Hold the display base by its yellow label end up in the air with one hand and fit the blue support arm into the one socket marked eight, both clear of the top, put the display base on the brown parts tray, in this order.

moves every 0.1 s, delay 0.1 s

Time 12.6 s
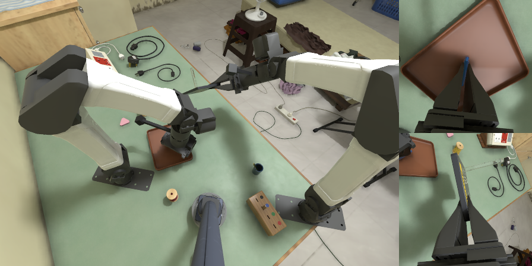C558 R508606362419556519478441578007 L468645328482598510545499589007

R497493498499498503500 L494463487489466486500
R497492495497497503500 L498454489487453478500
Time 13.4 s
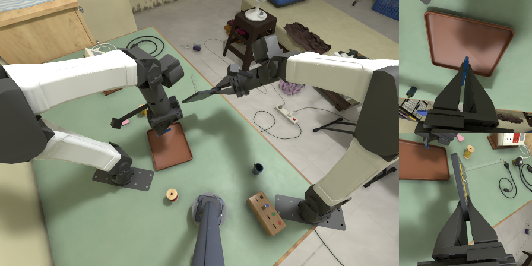C558 R508606356419558508474452584007 L466627330522597493465515593007

R497468460483493505500 L525463517483451467500
R495469462482494505500 L526463520483453467500
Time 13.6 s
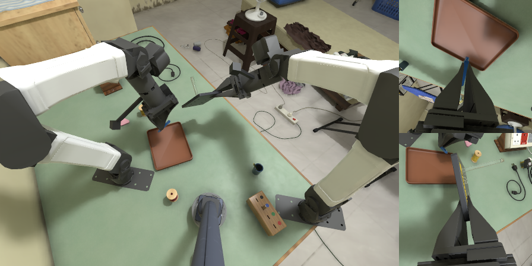C558 R509605351419558502472458587007 L468624333536593494446527580007

R492469463481495504500 L527464520482454467500
R489468467481495504500 L528466521480456467500
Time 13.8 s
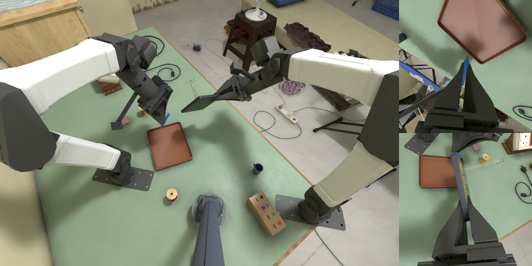C558 R508603346419558495470466589007 L469620335549587497433540563007

R483470472482496503500 L529463524481457466500
R478472479483496503500 L530462527481459465500
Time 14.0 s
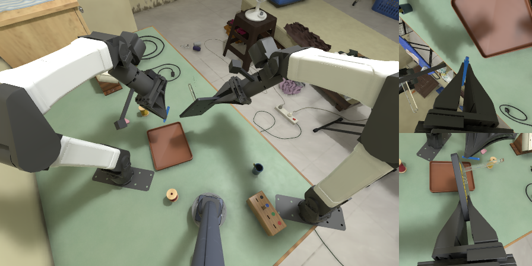C558 R507602342419558488468474591007 L472616339561579503428554544007

R474473485486497503500 L531463526481462465500
R472475491488498503500 L531464524482467467500
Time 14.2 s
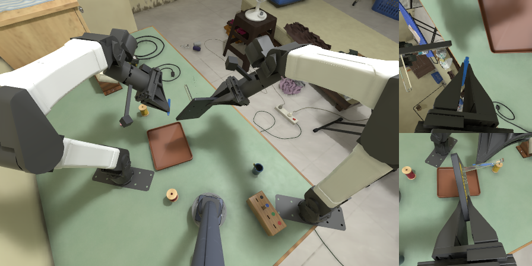C558 R504599339420557483466479592007 L475612343570570510430566526007

R475481497491499502500 L529470516485474472500
R480487501494499500500 L526477508489482478500
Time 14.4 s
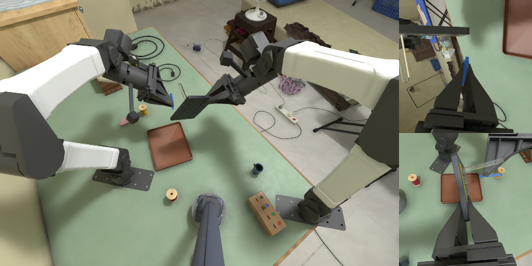C558 R501595337420556480465482592007 L478608345577561517437577510007

R486491502 L518486502
L511493499496495491500
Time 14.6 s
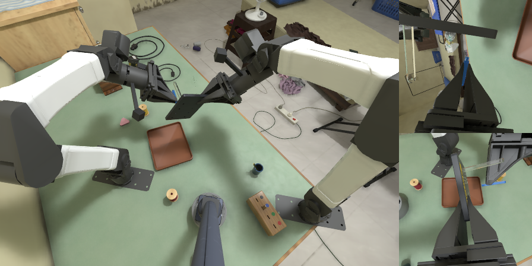C558 R498594337420556479464484592007 L481606347581555521444583501007

R495496501498500501500 L507496498
L504498498499500497500
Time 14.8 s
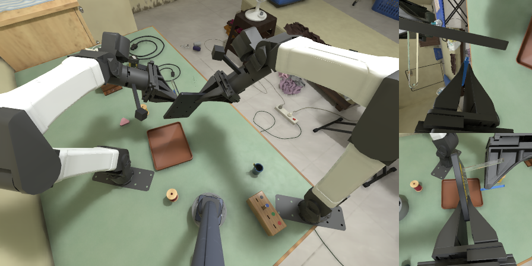C558 R497593338420556478464485592007 L483605347582552523447585498007

hold
hold
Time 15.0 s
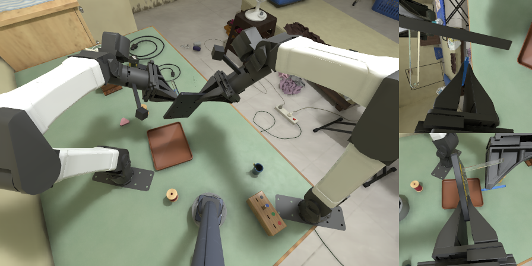C558 R497593338420556478465485592007 L483605347582552523447585497007

R498496500501499502500 L502505493500500500500
R499494499502498503500 L502510489501499501500
R499494499503498503500 L502514485502498501500
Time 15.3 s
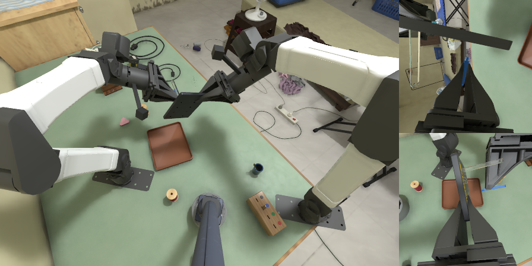C558 R497593338420556478465485592007 L483605347582552523447585497007

L502516484502497502500
L501513490
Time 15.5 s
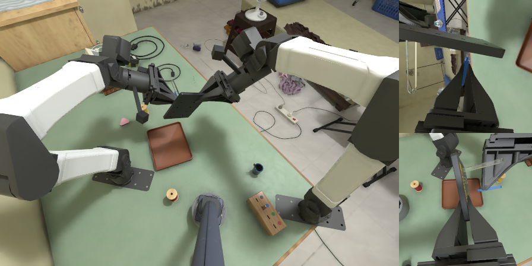C558 R497593338420556478464485592007 L484607344582552523447585498007

hold
hold
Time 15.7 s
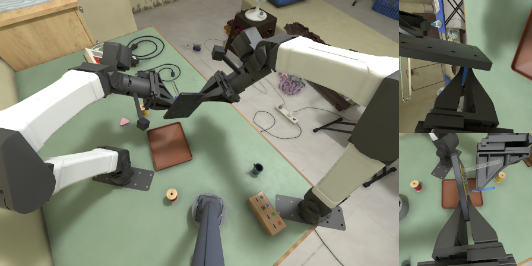C558 R497593338420556478464484592007 L484609341582552523447585499007

hold
hold
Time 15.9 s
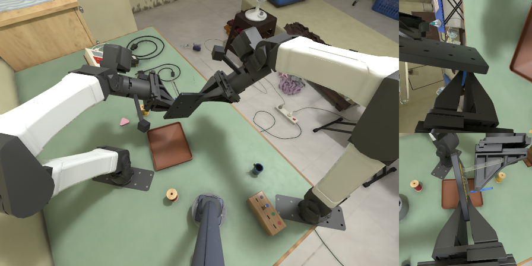C558 R497593338420556478464484592007 L484609341582552524446584498007

hold
hold
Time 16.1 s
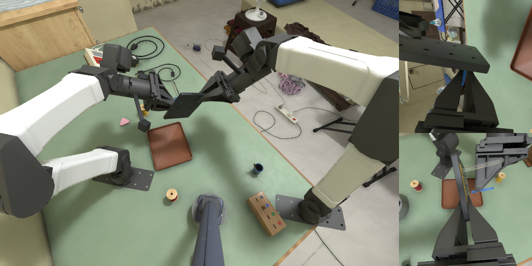C558 R497593338420556478464484592007 L484609342582552525446584499007

R498492502502500503500 L500502498499499500500
R497491504502501504500 L499501497498500500500
hold
R497491504
hold
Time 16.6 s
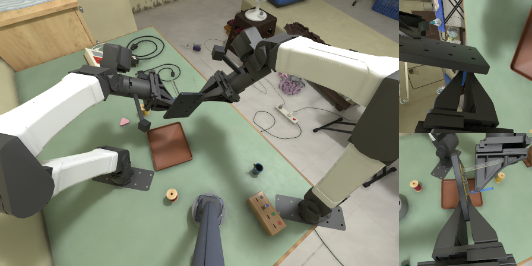C558 R497593338420556479465484592007 L484609342582552525446584498007

hold
hold
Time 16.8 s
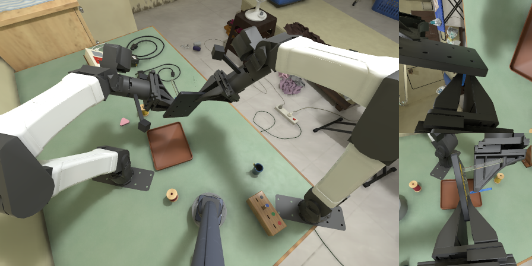C558 R497593339419555480465483592007 L484609341581552525446584498007

R498490507505500504500 L501501491496502499500
R498487514510501505500 L502501486493504498500
R498482523516502507500 L504501476488506496500
R497477533522504509500 L505500466483508495500
R497471543528506511500 L505500458478510493500
R497465552533507512500 L506499450474511492500
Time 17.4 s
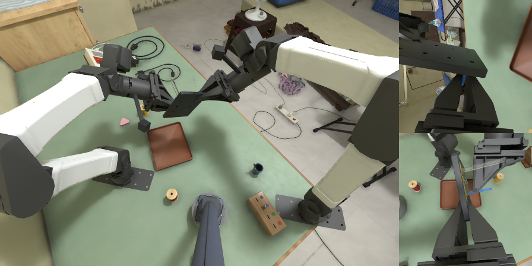C558 R497593339419555480465482592007 L484609341582552524447584498007

R498460558538509513500 L506497445471512491500
R498456562541510514500 L506496442469513491500
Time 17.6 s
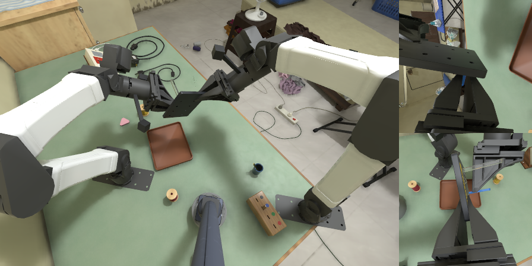C558 R497592339419555481466481592008 L484609340582552523447585497007

R498455564541510514500 L506496442469513490500
R498454564541510514500 L506496442468513490500
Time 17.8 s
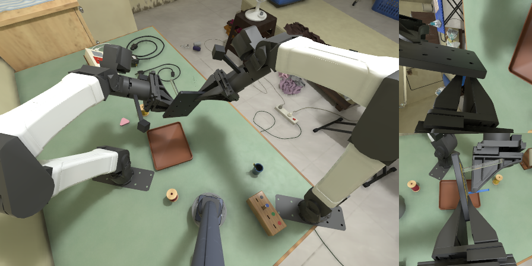C558 R497592340418554481466480592008 L484609340582552522447585496007

R498454563541510513500 L506496442
R499455563
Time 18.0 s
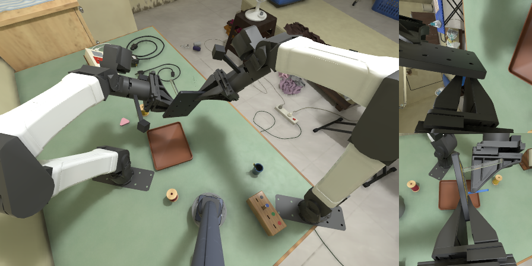C558 R497592340418554482466479592008 L484609339583552521448585496007

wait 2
R498471543527507509500 L504502457480510495500
R498486524513504506500 L503507472490508498500
R499497505500501502500 L501507490500505501500
R500506489489499498500 L499506505509501504500
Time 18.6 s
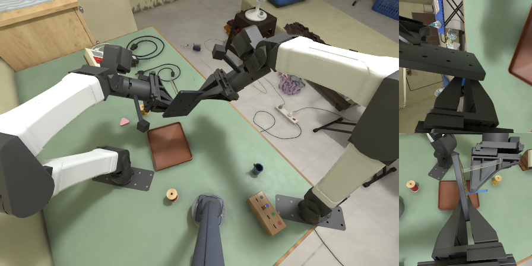C558 R497592340418554482466479592008 L484609339583552521448585495007

R500507486487499498500 L499506508510500504500
R500506487488499499500
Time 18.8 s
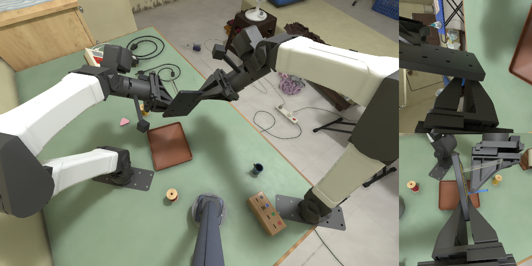C558 R497592339419555480465481592008 L484609340583552522447585498007

R498503495493500501500 L499505501504500502500
R499499504499501502500 L500505495500501501500
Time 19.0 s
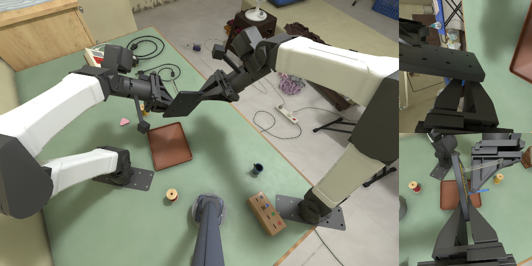C558 R497593338419555479465484592008 L484609340582552523446584500007

R499497506500501503500 L500504494499502500500
hold
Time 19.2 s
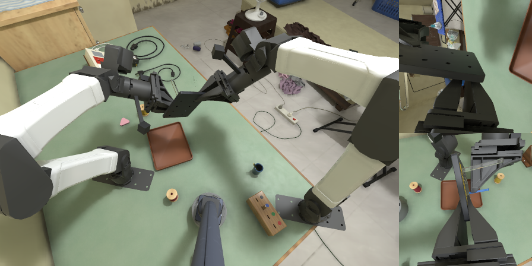C558 R497593339419555479466485593007 L484610340582552523446584500007

L500504494
hold
L500504494499502501517
hold
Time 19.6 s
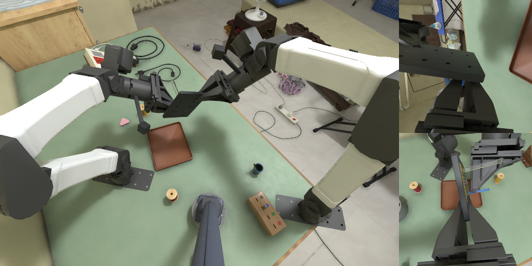C558 R497593339419555479466485593007 L484610340582552523446584500008

hold
R498498504
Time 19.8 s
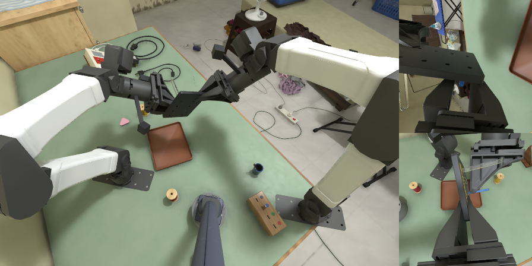C558 R497593339419555479466484593007 L484610340582553522446584501024

L500504495499501500500
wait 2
R498505504513500498500 L489495491491497502506
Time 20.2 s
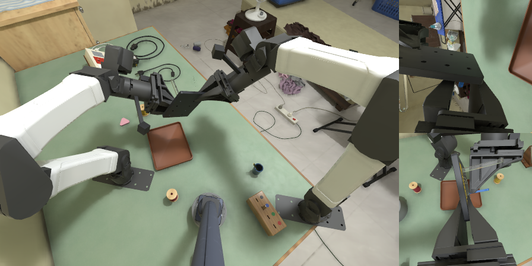C558 R497593339419555479466484593007 L484610339582553522446584500024

R495511505526501493500 L477487489483490504500
R485515504540505490500 L465479498469477509500
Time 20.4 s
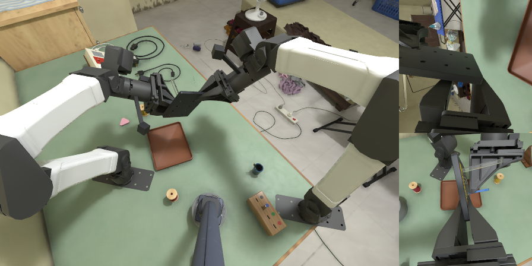C558 R497594339419555480466483592007 L483610339581554522445584498030

R473512503552509489500 L460472510460466512500
R463514501557514490500 L463467519456461513500
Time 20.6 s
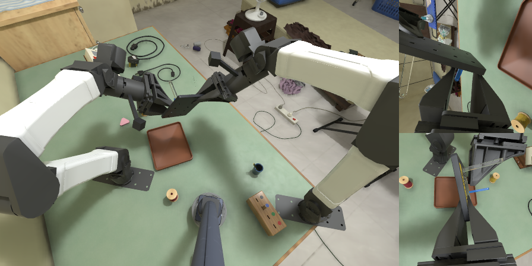C558 R495595338421560489465470589008 L478608340576560524443580482030

R454512504557517496500 L466470521456459513500
R450516510554519504500 L471478509462464511500
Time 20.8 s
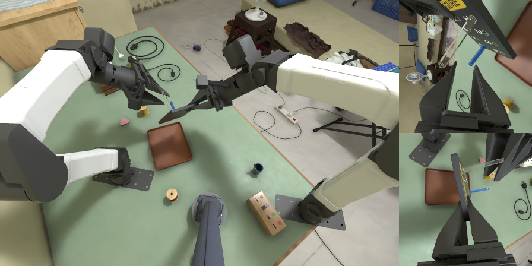C558 R490601333425566504463453580007 L473601345569567527445573459030

R450522514549520508500 L477482498471471508500
R457525514540517509500 L485488492482481505500
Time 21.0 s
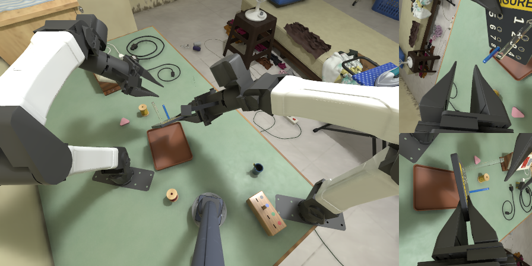C558 R483607330427565521464437569007 L469597348562574527451563440030

R467525513531512509500 L491493493490489503500
R478517513520508507500 L495496496
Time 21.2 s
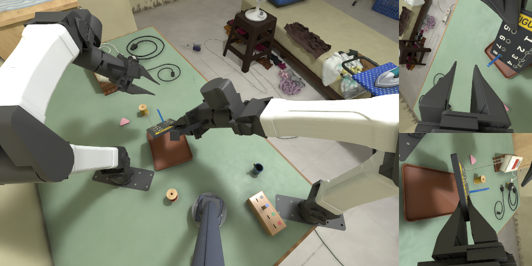C558 R477614328428560535467426559007 L467595347558577526455556431030

R489508511512505505500
R494497509508503504500
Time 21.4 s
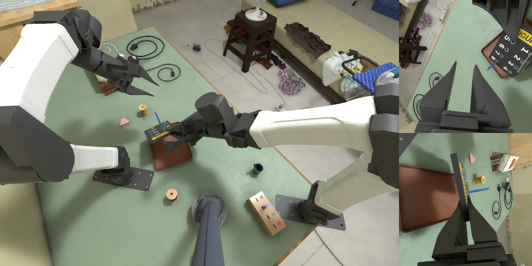C558 R475620328429557541469422555007 L467595346557578524456554428030

R494490507 L497495501501498501500
hold
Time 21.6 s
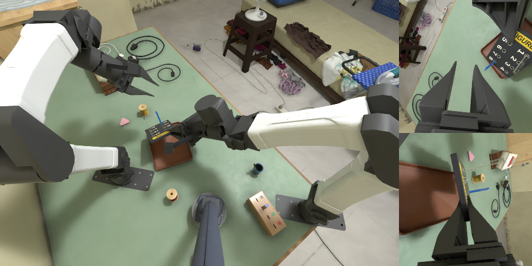C558 R474620329429556543471421554007 L467595346557578524457554428030

hold
R499504505498501506500 L498496501
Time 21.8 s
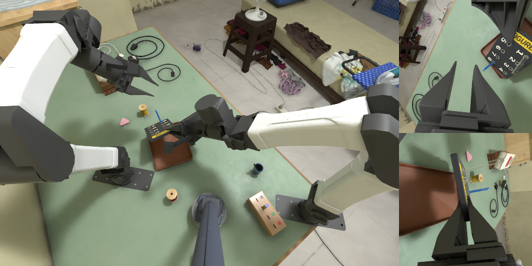C558 R474620329429555544471420553007 L467595346557578524457554428030

R501514505493501508500
R503525505491501507500
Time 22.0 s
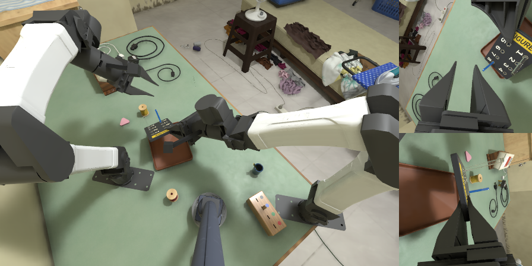C558 R474620330428554544472420553007 L467595346557578524457554428030

R505533504491501505500
R503529503494502503500
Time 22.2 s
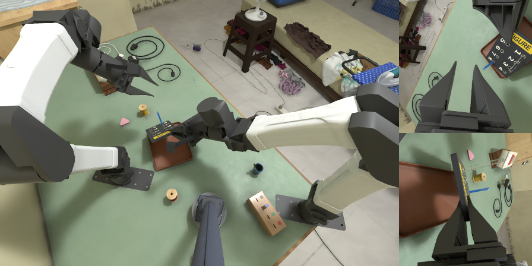C558 R476625331428555543474422557007 L467595346557578524457554428030

R499518501498502503500
R495506501
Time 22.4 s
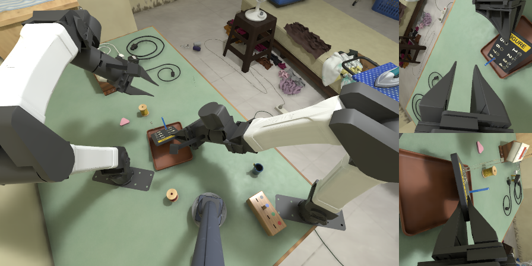C558 R477632330430559540472426561007 L467595346557578524457554428030

R495501502501501504500
hold
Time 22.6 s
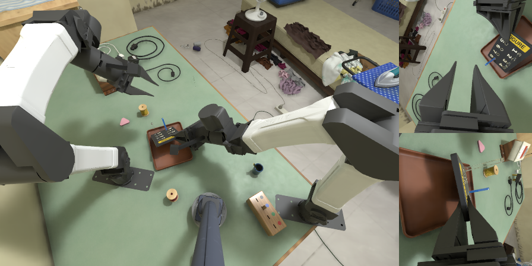C558 R477632331430558541473425561007 L467595346557578524457554428030

hold
hold
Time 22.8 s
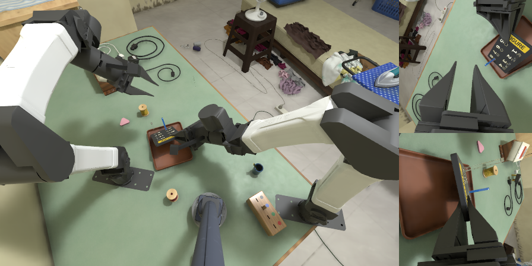C558 R476632331429558541474425560007 L467595346557578524457554428030

R503512492494497496535
R507524484488494490500
R509532480483492487500
